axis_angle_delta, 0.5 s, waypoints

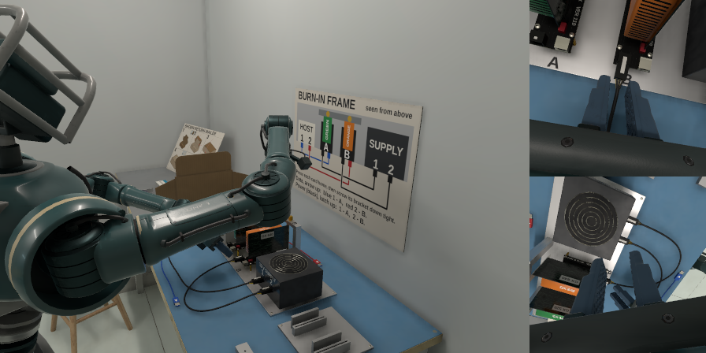R 566 -163 289, -1 -1 -100, -97 -26 1, 26. L 562 47 74, 60 -20 -77, -32 -95 0, 18. Base. Camera -122 -772 669, 69 66 -31, 69 -72 0

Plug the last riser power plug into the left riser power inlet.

right position: 0.0 0.0 0.0
left position: -2.4 10.6 0.8; rotation: -0.01 0.00 1.00 31.7; gripper: 3.6
